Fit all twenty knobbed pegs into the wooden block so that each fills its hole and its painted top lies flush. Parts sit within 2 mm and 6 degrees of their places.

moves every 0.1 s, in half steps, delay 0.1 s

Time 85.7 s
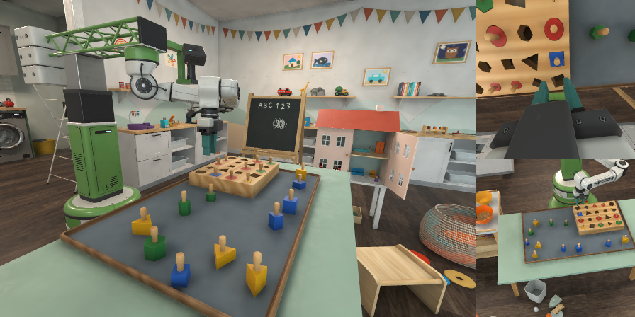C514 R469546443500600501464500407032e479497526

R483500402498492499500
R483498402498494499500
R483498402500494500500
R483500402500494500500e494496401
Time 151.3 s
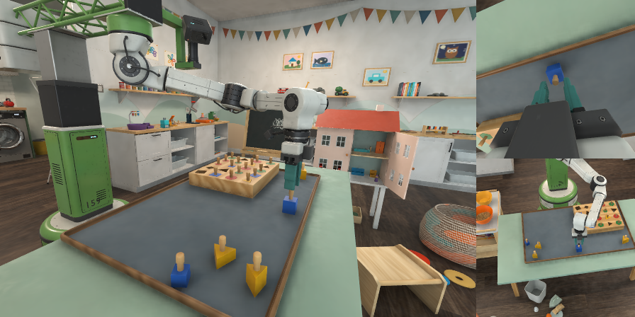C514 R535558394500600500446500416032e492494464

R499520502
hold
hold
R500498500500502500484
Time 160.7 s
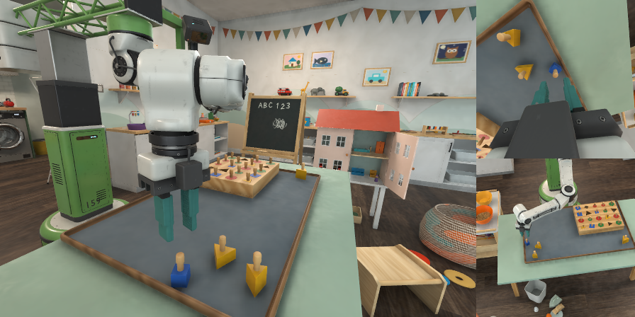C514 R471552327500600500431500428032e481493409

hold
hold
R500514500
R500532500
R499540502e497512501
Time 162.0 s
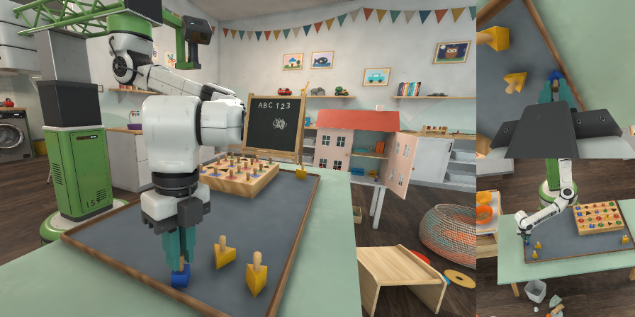C514 R471567327500600500431500428016e479499409

R500498500500500500484
hold
hold
hold
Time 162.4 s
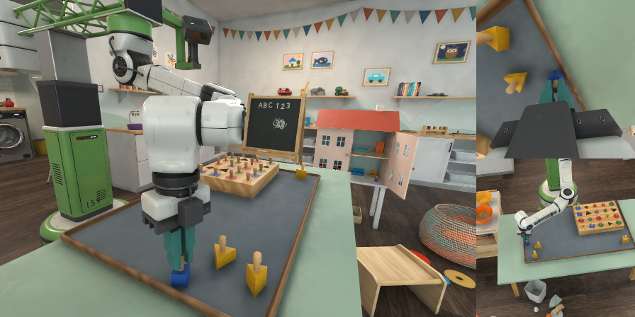C514 R471567327500600500431500428012e479499409

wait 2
R500482500
R500462500
R500438500
R497424505
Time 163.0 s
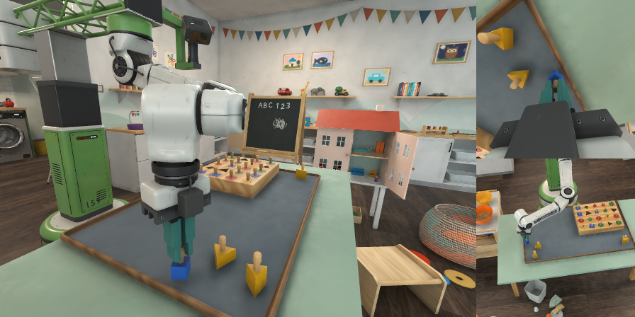C514 R471561327500600500431500428012e479498409

R498418529500496500500e523460524
R499422556500492500500e533466552
R499446586500490500500e537484575
R496474603502488501500e534502592
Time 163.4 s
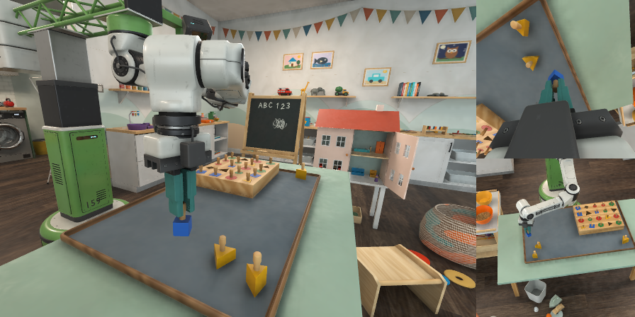C514 R471544336501600499434500425012e484490415

R496492612502486501500e529510600
R495500613502484501500e523512604
R495502613502484501500e516514604
R495500613502484501500e510516608
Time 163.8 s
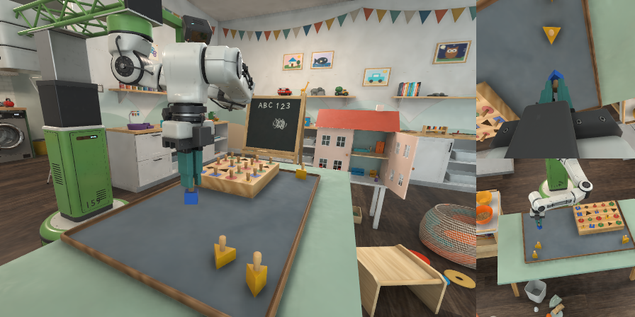C514 R470543359501600500442500419012e491491436

R495502613502486501500e502516608
R497502614501486503500e494514611
R497500614501484503500e488510614
R495500613502484501500e485490615
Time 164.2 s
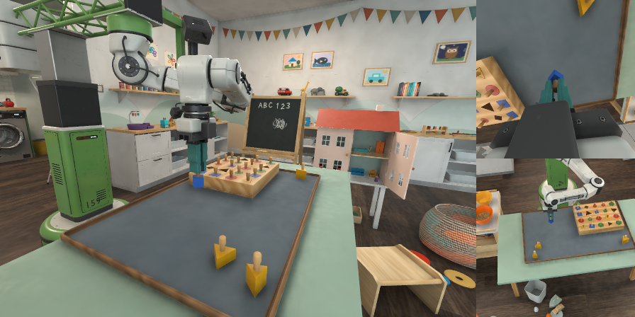C514 R470543384500600500451500413012e492494459

R495502613502486501500e480472617
R495500613502486501500e469478620
R495500613500484500500e454494623
R496500612500484500500e442496623
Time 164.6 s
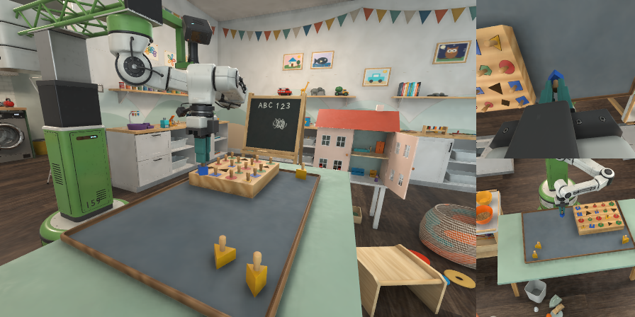C514 R469543408500600500461500408012e487491485

R496500612502486501500
R496500612502486501500
R496500612502486501500
R496500612500486500500
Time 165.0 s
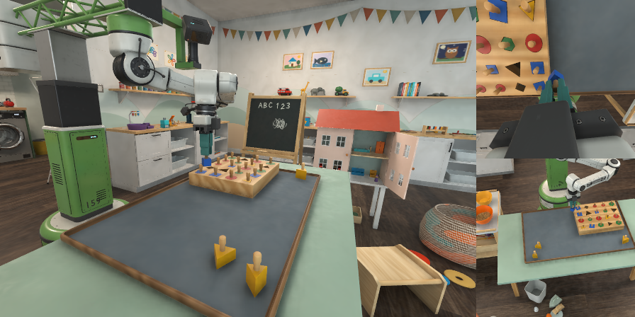C514 R468543432500600500472500404012e472491511

R496502612500484500500e383486598
R496508607502484501500
R497522589502488501500
R499532565500492500500
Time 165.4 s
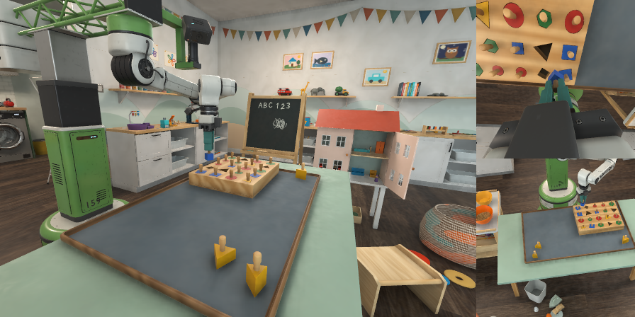C514 R468544455500600500483500402012e448489533

R500534538
R499532515
R499522502
R500512500
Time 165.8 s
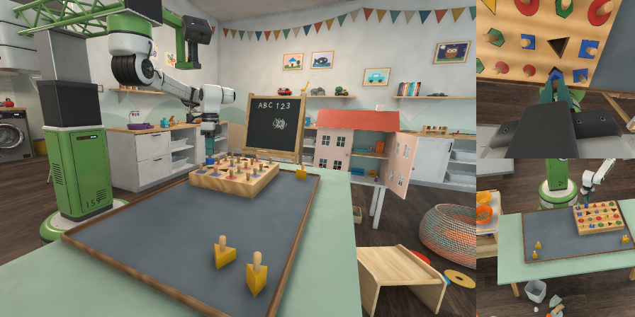C514 R467552462500600500485500401012e435492538

hold
hold
hold
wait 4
R500504500
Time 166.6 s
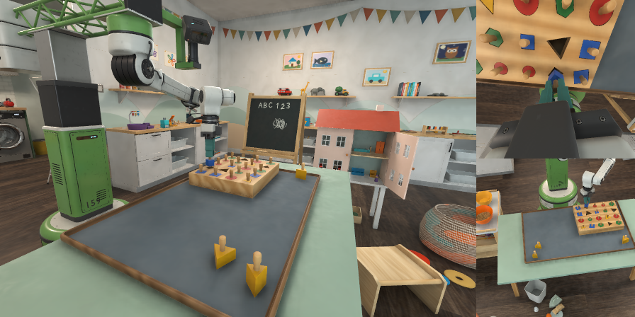C514 R468552462500600500485500401012e435493538

R502508501
R502512501
R500518500
R500528500
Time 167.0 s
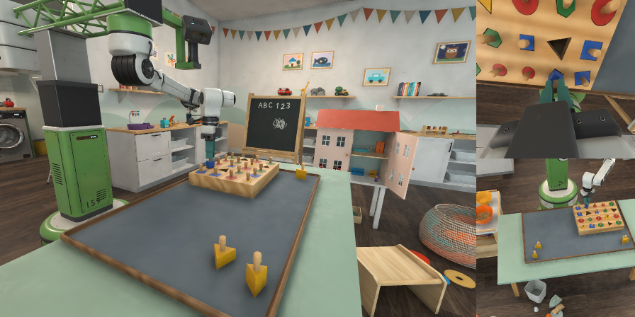C514 R468555463500600500485500401012e435493538

R500534500
R500528500
R498518499
R500508500
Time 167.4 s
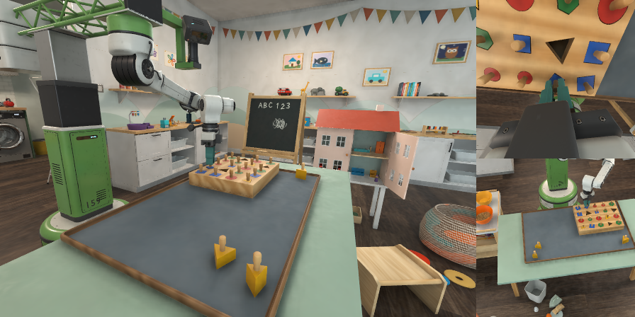C514 R468561463500600500485500401012e434497538

R500502500
hold
hold
R500502500500500500510
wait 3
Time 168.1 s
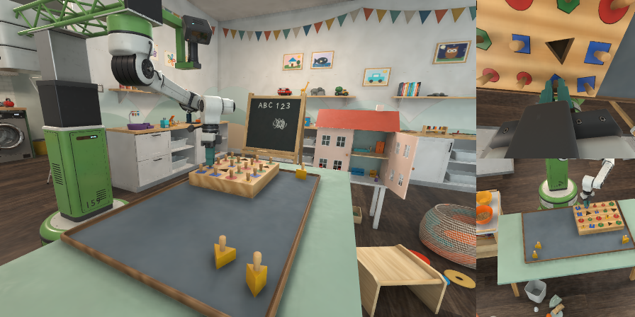C514 R468561462500600500485500401014e434498538

hold
hold
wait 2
R500482500500500500510
R499462497e511472504
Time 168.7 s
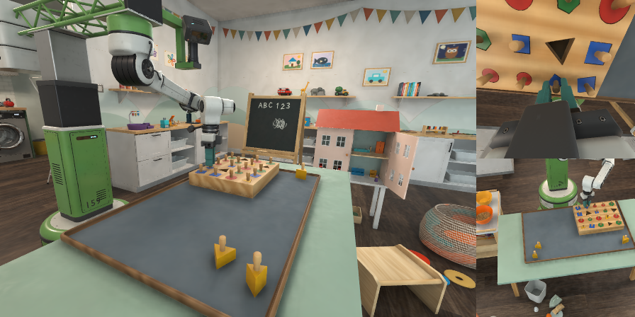C514 R468561462500600500485500401022e433498538

R500444491e523466499
R504436477500498500500
R510446444
R516464413500498500500
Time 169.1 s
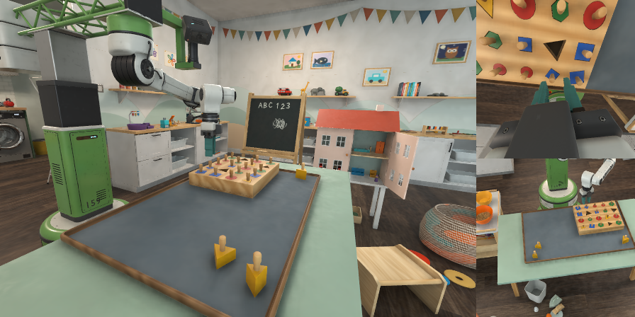C514 R468549459500600500486500401032e438492537

R518484396500496500500
R518494391500496500500
R519500390500496500500e607510399
R519500390e595504397
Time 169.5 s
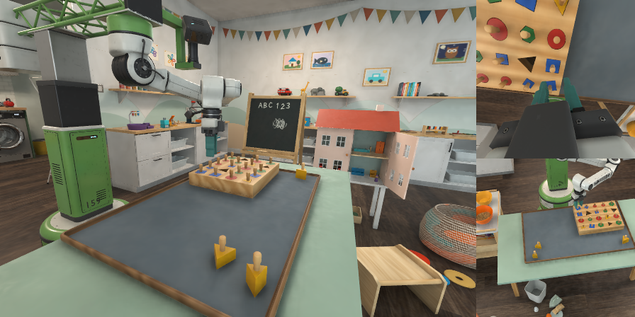C514 R472546436500600500488500401032e462494521

R518500391500498500500
R518500391500496500500
R518500391
R518498391498496499500
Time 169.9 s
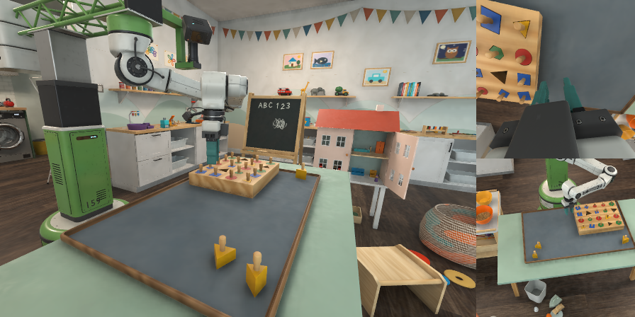C514 R476546413499600501491501400032e481495497

R520500392e541496392
R520500392498496499500e533492393
R521500391e525492391
R519500390498498499500e517494393
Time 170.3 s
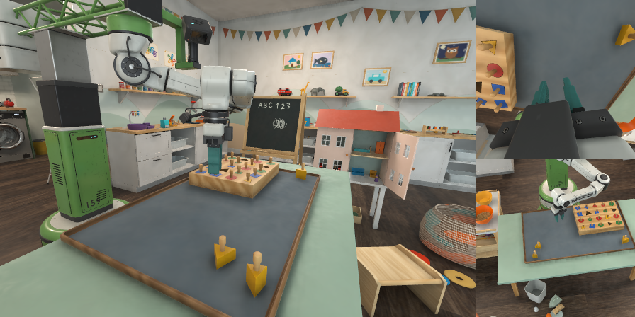C514 R480546389499600501493501400032e490495473

R520498392498496499500e511492397
R520500392e505490395
R520500392499498497500
R520500392499496497500
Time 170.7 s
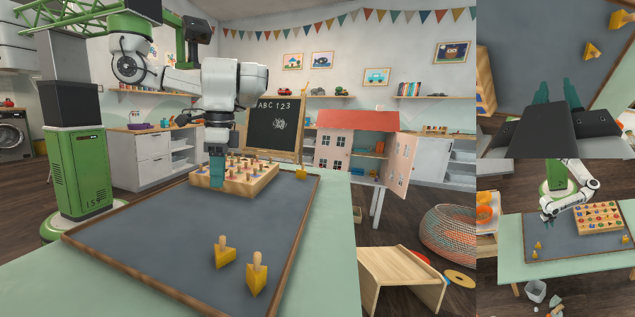C514 R484546365499600501495501400032e492493450

R520506401498496499500
R517512414
R514518437498498499500
R511522458498496499500
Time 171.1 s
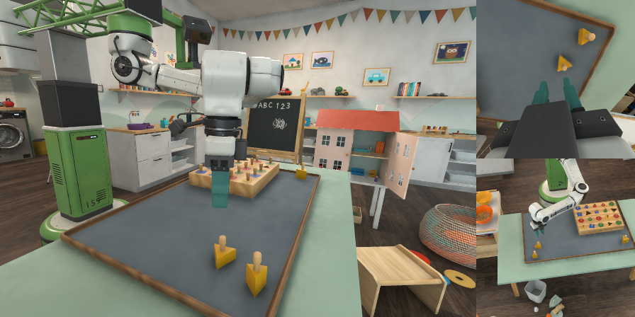C514 R487548345499600501498501400032e489492429

R507520479e494500481
R502514492
R503506499
hold
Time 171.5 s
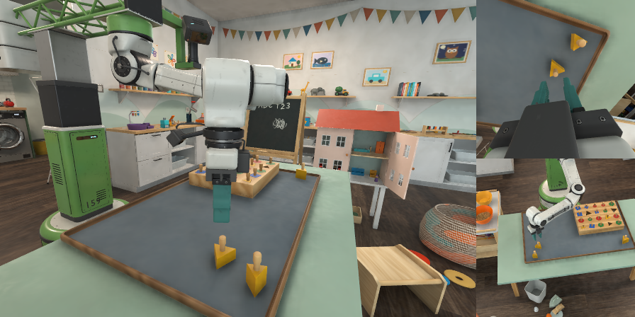C514 R488552341499600500499500400032e487493423

hold
hold
hold
R500516500
R500534500
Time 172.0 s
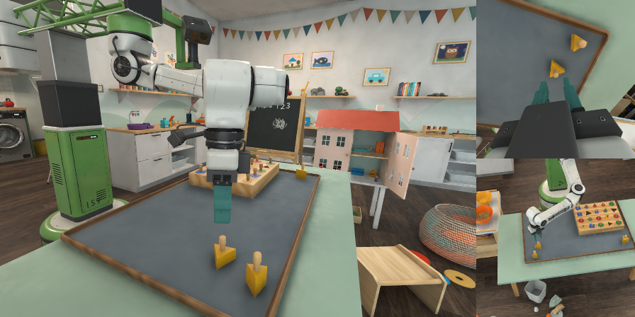C514 R488552341500600500499500400032e487493424

R499542502
R499540502
R500538500501498498500
R500538500501498498484
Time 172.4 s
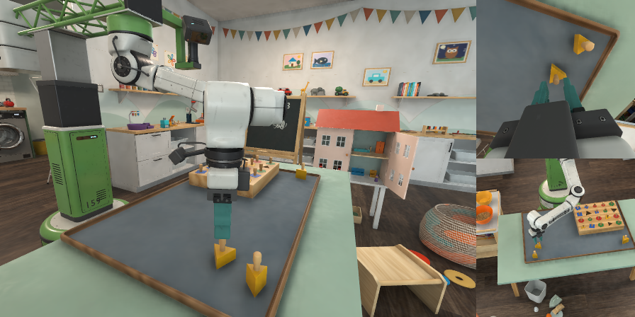C514 R488561341500600500500500400032e486498424

R500530500500500500500
R500520500
hold
hold
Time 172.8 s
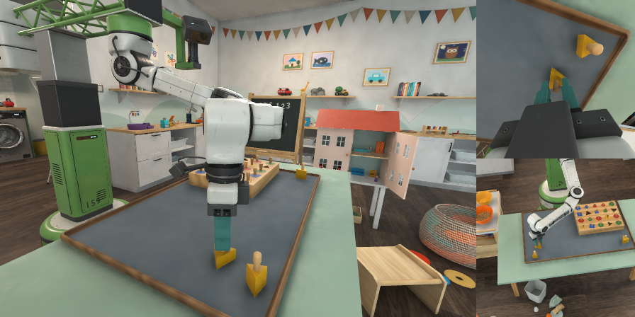C514 R488567341500600500500500400021e485501423

R500498500500500500483
hold
hold
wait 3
R499482502
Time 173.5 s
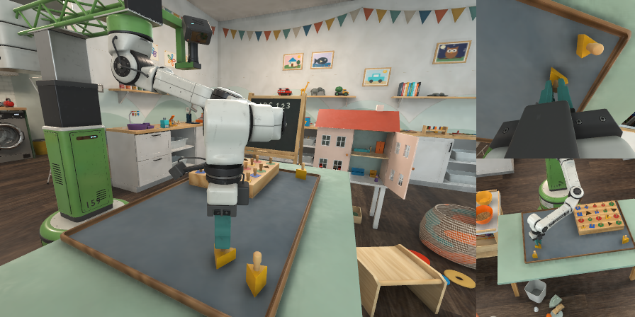C514 R488567341500600500500500400012e485501423

R499462502e508476502
R500438500e511464504
R502424505e513460505
R503418529500504500500e520460527
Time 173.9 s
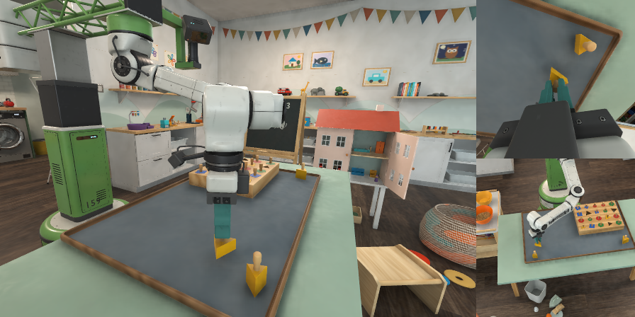C514 R488560341500600500500500400012e486497424

R506422556500508500500
R507446583500512500500
R508474602502516501500
R510492610502520501500e513502605
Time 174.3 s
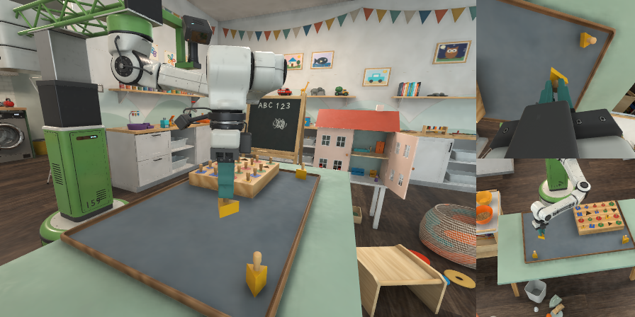C514 R489544352501600500495500400012e491490435

R509498612502520501500e507502613
R509500612502518501500e499506611
R509500612502518501500e492504612
R511502613500518500500e484502612
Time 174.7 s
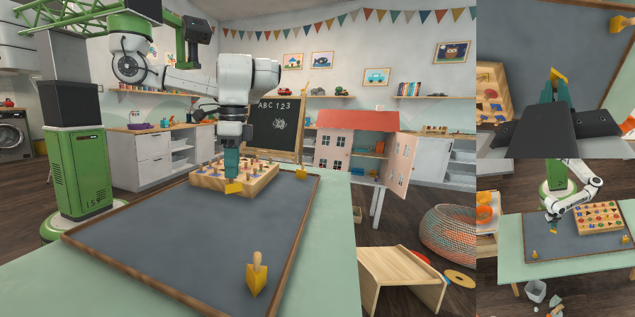C514 R492543376501600500481500402012e493491458

R511500613500520500500e477500613
R510500610501520503500e471498607
R510500610502518501500e465496602
R510500610502518501500e458496602
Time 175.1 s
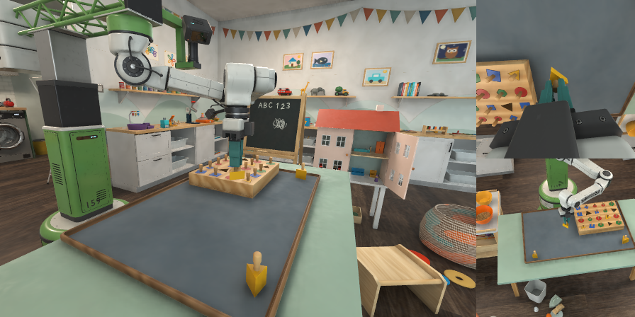C514 R494543400500600500467500406012e488491482

R510498610500518500500e450494600
R510498610500518500500e444490599
R509500612502518501500
R509500612502518501500
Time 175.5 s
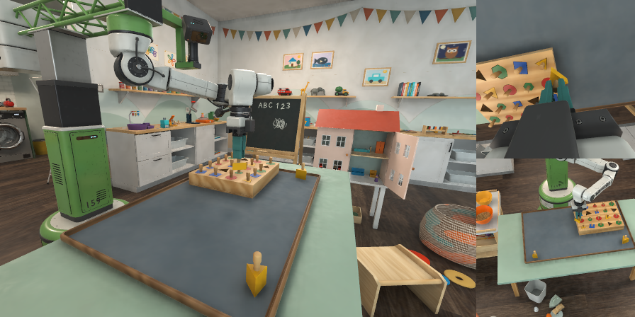C514 R497543424500600499454500411012e478490505

R510500610500518500500
R510500610500518500500e428486574
R510498610502518501500
R512498611503518499500
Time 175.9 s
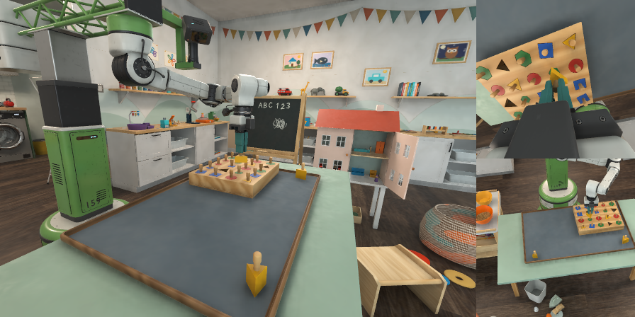C514 R499543448500600499443499418012e462488522

R509500612500518500500
R509500612500520500500
R510500610500520500500e433486539
R511504609501518498500e439482533
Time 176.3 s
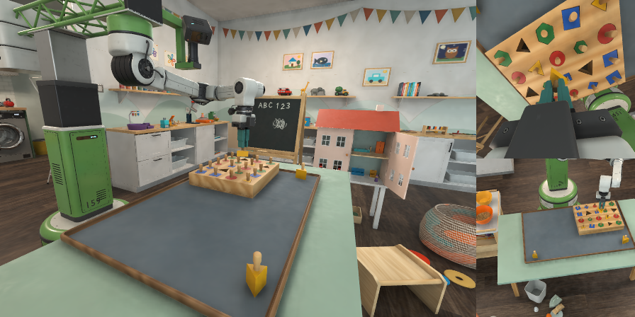C514 R501543473500600500432500427012e446487534

R511508606501518498500
R508520589500514500500
R507532567502510501500
R502536538
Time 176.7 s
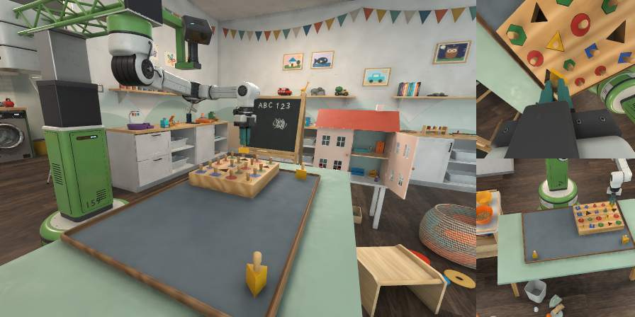C514 R504546494500600499423500436012e435485540

R501530514
R501522503
R501512498
hold
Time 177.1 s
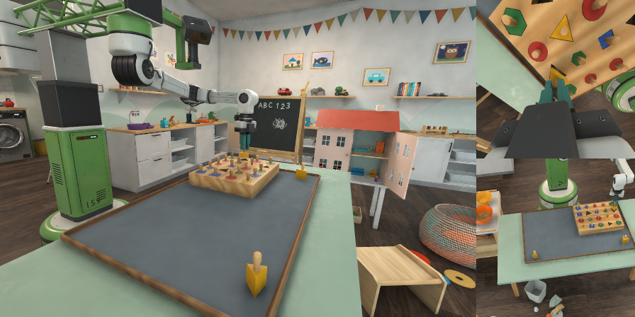C514 R504552500500600500422500438012e433489540

R500500500
hold
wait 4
R499504497498502499500
R499508497
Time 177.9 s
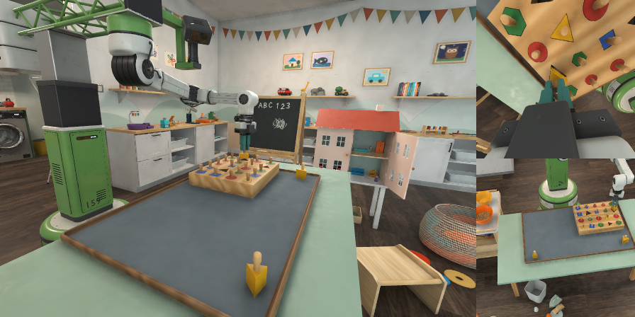C514 R504553500500600500422500438012e433489540

R498514499
R500518500
R500526500
R501534498
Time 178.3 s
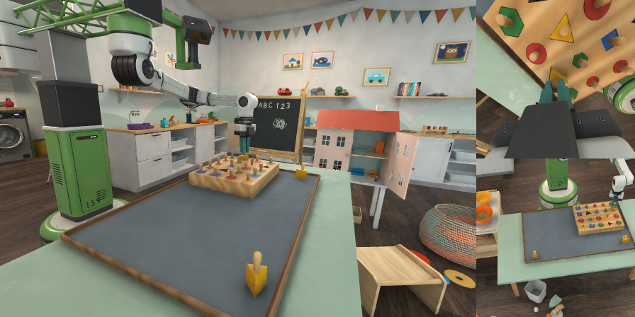C514 R504556499500600500421500438012e432491540

R500526500
R500516500e503498499
Re503496499
hold
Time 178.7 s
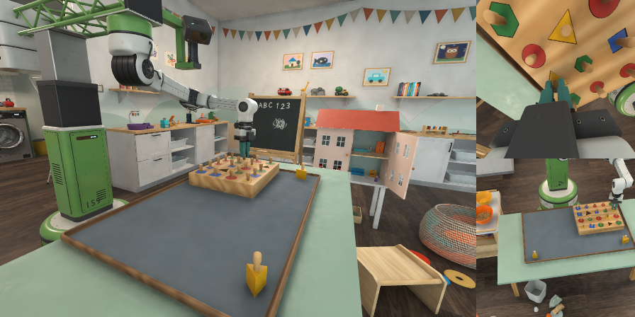C514 R504561499500600500421500438012e432493539

hold
hold
R500504500500500500510
hold
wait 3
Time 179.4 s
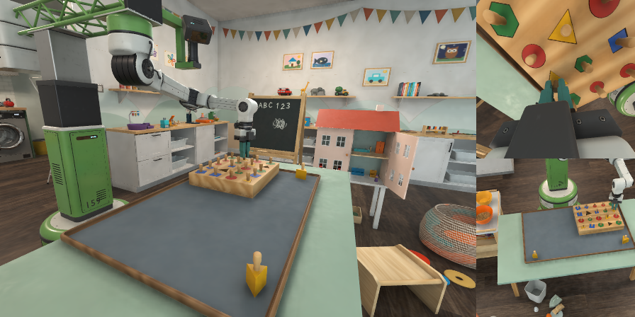C514 R504561499500600500421500438017e432493539

hold
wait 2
R500480500500500500510
R501462498
R509444496500498500500
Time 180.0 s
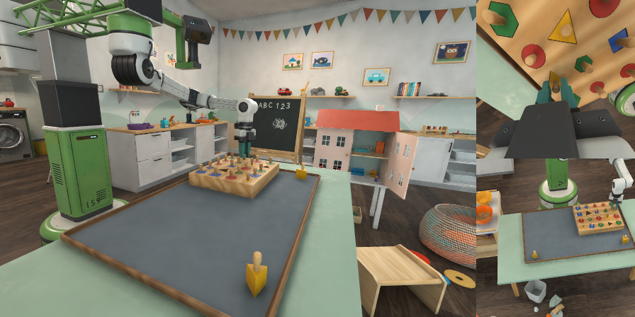C514 R504560499500600500421500438022e432493539

R522438489502494501500
R549448477500490500500
R573466467500486500500e573480471
R585484462500484500500e583486461
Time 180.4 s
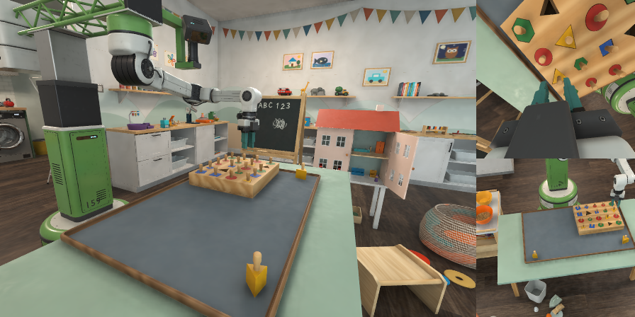C514 R510549497500600500424500435032e438487538

R587494461500484500500e585492453
R588500459500486500500e581494448
R588498459501486498500
R588498459501486498500
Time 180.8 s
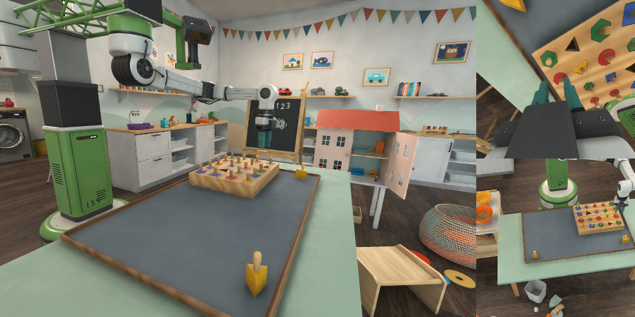C514 R529547488499600500432499427032e457485528

R588500459501484498500
R588502459501484498500
R587502461501486498500
R585506465500486500500e564492412
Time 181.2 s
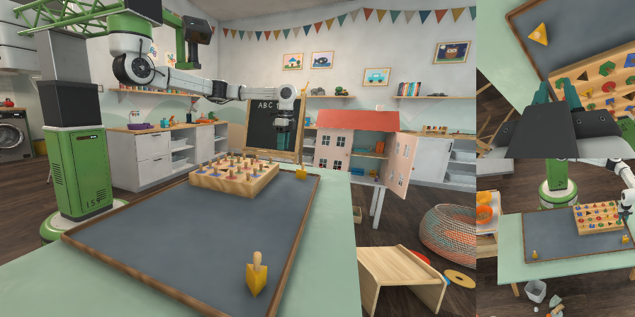C514 R548546479500600500441500420032e472485513

R578512465501486498500e558492411
R560516474501484498500
R541522484501486498500
R524520493499488497500
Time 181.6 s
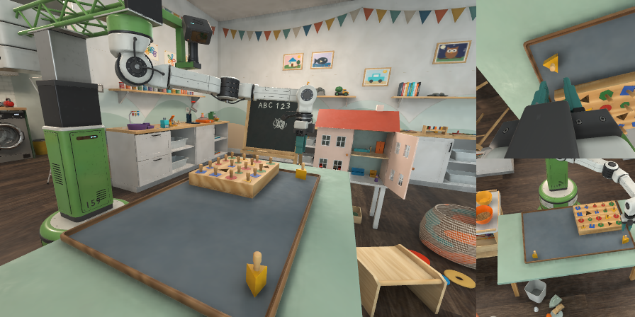C514 R564549471499600500450500414032e485484494

R512514495499492497500
hold
R500502500
hold
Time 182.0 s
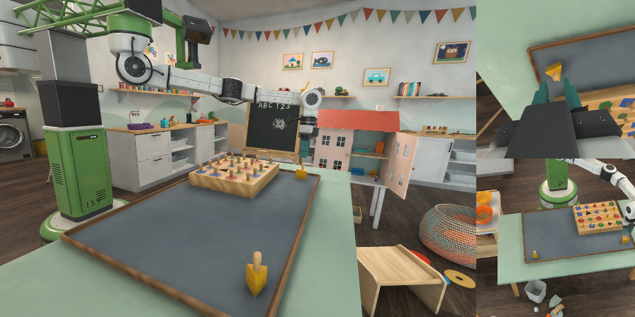C514 R567552470500600500455500411032e487485489

hold
hold
R499518502500498500500
R499536502
R497544501
